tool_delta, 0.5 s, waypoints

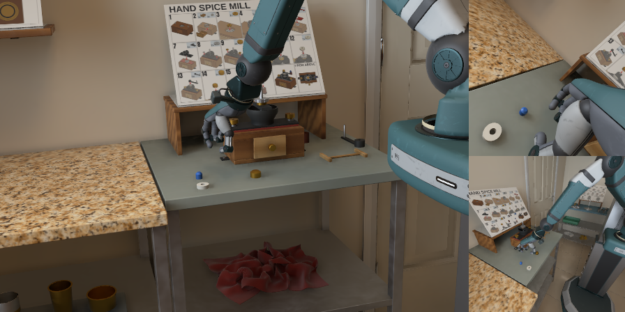R -59 367 1300, -11 99 -6, -52 0 86, 28, tips 16 17 107, 16 77 107, 6 43 74. Base. Camera 1273, -1 28 96, 100 5 0

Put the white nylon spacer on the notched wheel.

R550467553501501490499t500501500i500499500m500500500 B500500500
